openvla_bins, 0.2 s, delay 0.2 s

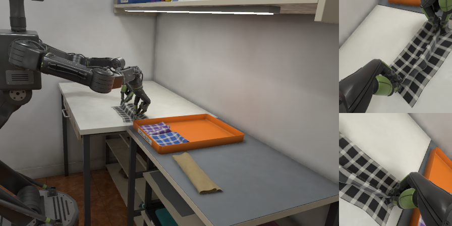R -170 1 1535, -34 93 15, 82 22 53, 0, tips 15 39 125, 25 48 125, 3 47 125, -10 43 56, -22 42 51. L -271 -71 1722, -36 92 16, -93 -34 -17, 0, tips 15 -42 124, 26 -49 125, 4 -50 126, -11 -43 56, -22 -42 51. Base. Camera 1318, 7 -95 -30

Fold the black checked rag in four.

124 129 127 128 127 130 0 128 128 128 128 128 128 128 128 128 128 128 128 128 128 128 124 130 126 127 127 129 1 128 128 128 128 128 128 128 128 128 128 128 128 128 128 128 128 128 128
